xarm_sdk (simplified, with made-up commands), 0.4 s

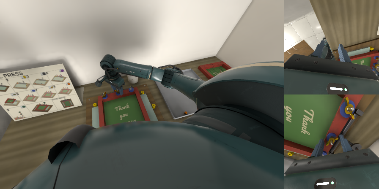R 502 -102 891, 0 -1 -100, 90 45 0, 51. L 318 351 1036, -1 0 -100, 71 -71 -1, 45. Base. Head -31 53. Camera 93 -38 1364, 52 -31 -80, -51 -86 0
right.set_servo_cartesian([502.3, -102.0, 890.6, -180.0, 0.4, 116.4])
right.set_gripper_position(392)
left.set_servo_cartesian([318.1, 350.6, 1036.5, -179.4, 0.3, 45.0])
left.set_gripper_position(350)
base.move(0.0, 0.0, 0.0)
head.move(-30.9, 53.0)

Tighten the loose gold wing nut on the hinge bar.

right.set_servo_cartesian([504.0, -100.7, 891.3, -179.5, 0.5, 168.4])
left.set_servo_cartesian([318.2, 350.6, 1036.4, -179.4, 0.3, 45.0])
base.move(0.0, -0.1, 0.0)
